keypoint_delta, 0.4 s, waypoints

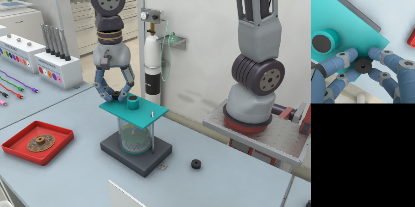R -110 330 577, 0 100 1, -100 0 1, 15, tips 18 -15 147, 18 16 147, -18 16 147, -18 -16 147. Base. Camera 511, 0 53 85, 100 0 0

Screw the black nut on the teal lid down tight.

R500500500490499532512500469t500500500i500501500m500500500r500500500 B500500500
